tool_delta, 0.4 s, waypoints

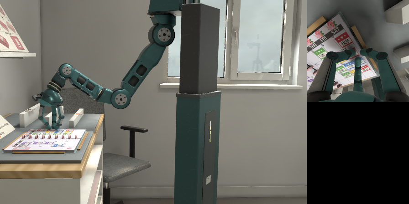R -427 307 1583, 4 100 0, 82 -4 57, 16, tips 0 -16 152, 14 8 152, -15 8 152. Base. Camera 1205, 0 12 99, 100 -2 0

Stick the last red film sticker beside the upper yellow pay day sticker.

R493489496505504469497t500502501i500499501m502499501 B500500500
